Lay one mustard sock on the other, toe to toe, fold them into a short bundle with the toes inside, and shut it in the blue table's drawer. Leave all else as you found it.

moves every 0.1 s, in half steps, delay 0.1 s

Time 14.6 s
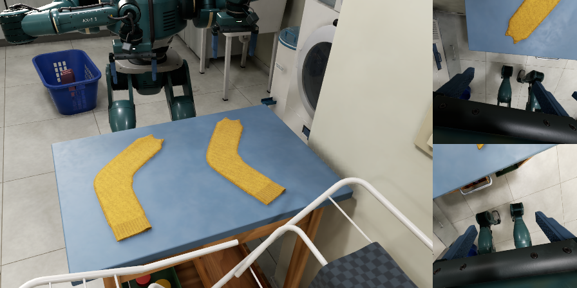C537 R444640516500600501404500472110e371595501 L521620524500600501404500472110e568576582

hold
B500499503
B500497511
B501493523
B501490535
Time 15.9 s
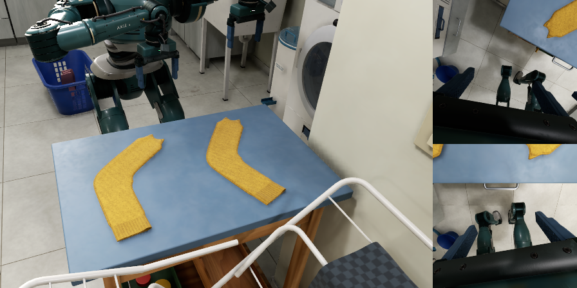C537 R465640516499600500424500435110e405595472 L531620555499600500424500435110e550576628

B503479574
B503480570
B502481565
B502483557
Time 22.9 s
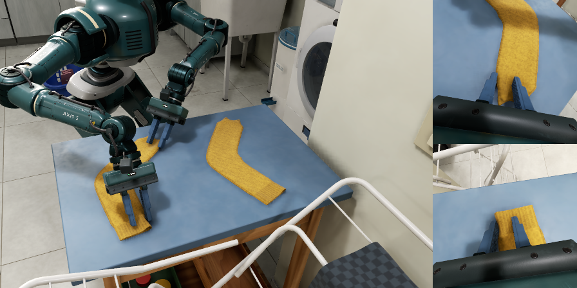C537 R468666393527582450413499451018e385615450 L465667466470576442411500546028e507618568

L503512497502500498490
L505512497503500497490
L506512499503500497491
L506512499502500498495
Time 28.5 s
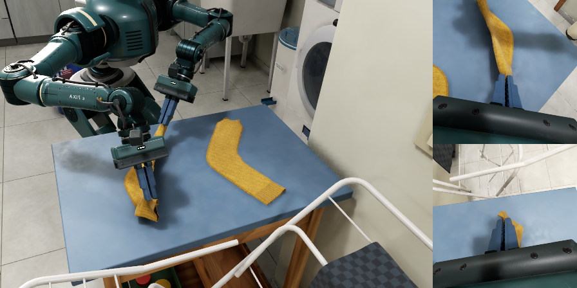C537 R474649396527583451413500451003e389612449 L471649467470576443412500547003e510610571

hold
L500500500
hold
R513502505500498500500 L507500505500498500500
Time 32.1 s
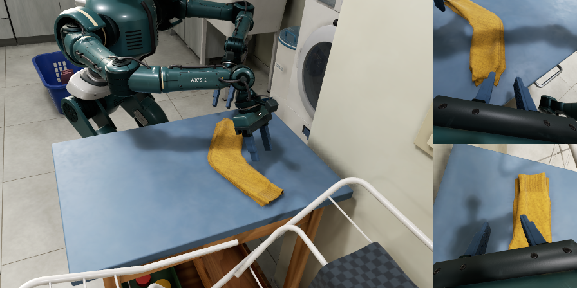C537 R540656454531591473443495418057e448611465 L509659514479561423408515536036e533620633

R469504609511478524500 L432520552471522490500
R470504607511478524500 L436536533474522492500
R468504607511476524500 L440554507474522492500
R471504599511478522500 L448560489476520493500
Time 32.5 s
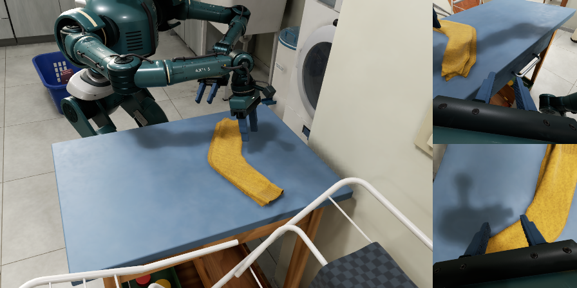C537 R534657474519597483457493410057e450610467 L496664524471548417415528545036e531628642

R478504577508484519500 L460552484480516494500
R482502559507488515500 L468542487485514495500
R483502553507488513500e513494513 L473538488487512495500e491532479
R483502553507488511500 L477538487487510495500e469582501
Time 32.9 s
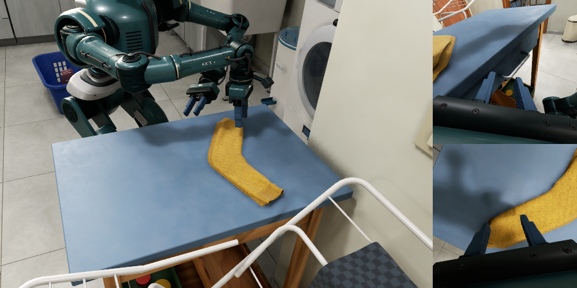C537 R528657493506599492472494404057e455610471 L486676521461535415424541551036e529637637

R484502557505488511500 L473542490487512495500e451606509
R488502546505490511500 L479534490481516480500
R495500522 L489516494470520449500
L498504500461524427500
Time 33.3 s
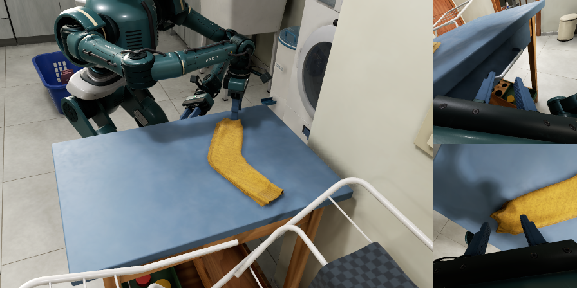C537 R525657503500600495480495402057e458610474 L481683519456529415432551552036e521653638

L500498500459526419500e487518507
R500500500 L500500500467522434500
L502500500482510467500
L500502500496502491500
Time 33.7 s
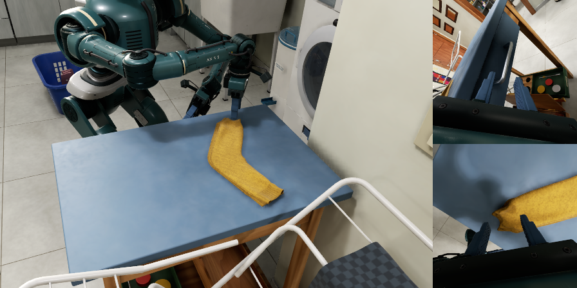C537 R525657504499600496480495402057e458610474 L481684519456528415482590539036e517659640

L500500500
hold
R498508500
R496522501
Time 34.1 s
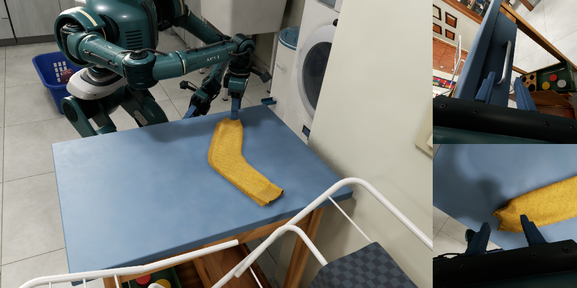C537 R525657504499600496480495402057e458610474 L481684519456528415483591539036e517659640

R494536501
R492542502
R492542502
R494538501
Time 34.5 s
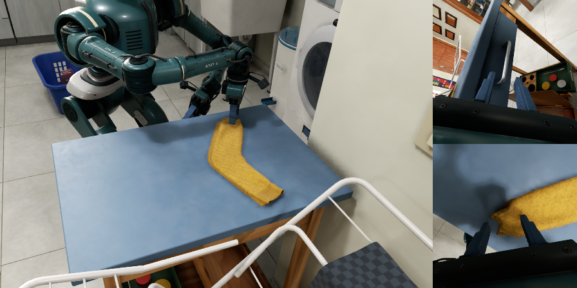C537 R523665504499600496480496402057e457615472 L481684519456528415483591539036e517659640

R496530501
R496524501500500502460
R496524501500500502460
R496524499500500502460
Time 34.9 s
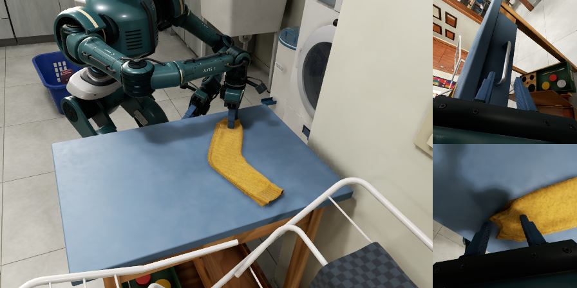C537 R523667505500600495480496402049e456615472 L481684519457528415483591539036e517659640

R495524497500500502460
R497524503503500503490
R497526507505500503490
R499526506504500501490
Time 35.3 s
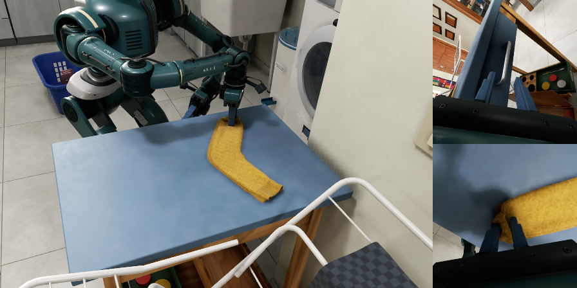C537 R523667504500600494480494402024e456615472 L481684519457528415483591539036e517659640

R498526502504500501490
R499526506504498501492
R497526507505498503495
R497526505505500503495
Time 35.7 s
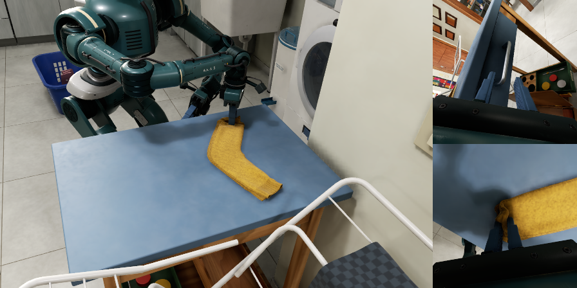C537 R523667504500600494480494402011e456615472 L481684519456528415483591539036e517659640

R499526504502500502495
hold
hold
hold
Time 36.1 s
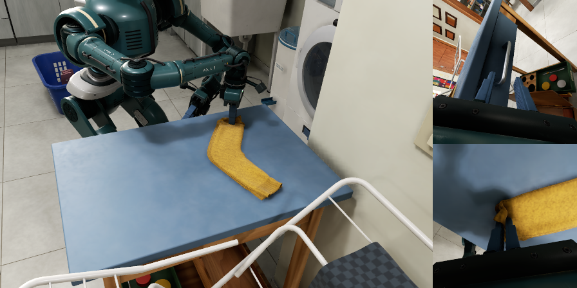C537 R523667504500600494480494402006e456615472 L481684519457528415483591539036e517659640

hold
R497526505505500503490
hold
R497526505
R489522525
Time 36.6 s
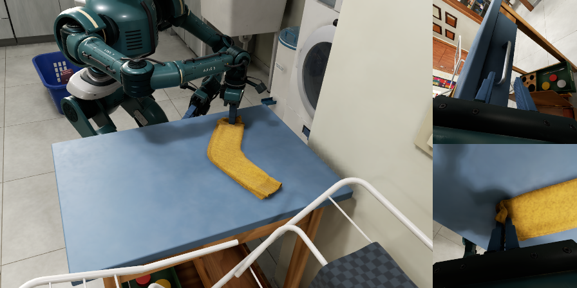C537 R523667504500600495480495402004e456615472 L481684519457528415483591539036e517659640

R476514550506498501500
R466496569510496500500
R465474565513494501500e497490497
R480448521512488499500
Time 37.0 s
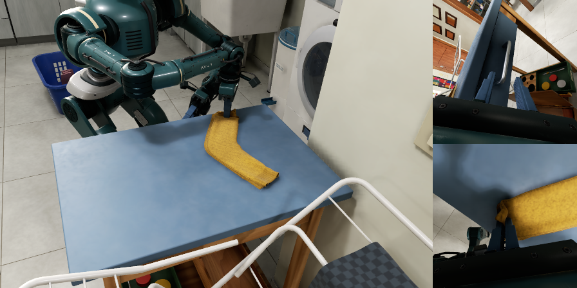C537 R517665516500600500482500402004e456615472 L481684519456528415483591539036e517659640

R495430468512482499500
R502436434513480501500
R505448421513478501500
R505472413512476499500
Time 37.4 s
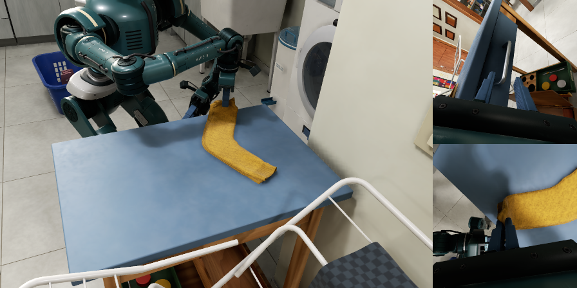C537 R516652507500600508495508400004e452611468 L481684519456528415483591539036e517658640

R506494408512476499500
R507518410513476501500
R506536415511476502500
R505546429509480502500
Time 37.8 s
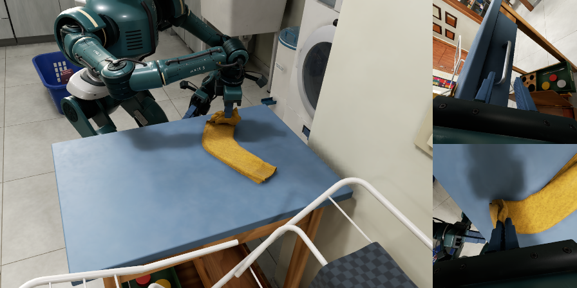C537 R518652487497598519513519403004e447612464 L481684519457528415483591539036e517658640

R502546446509484502500
R502542461506486501500
R501538469504488501513
R502524483502492502500
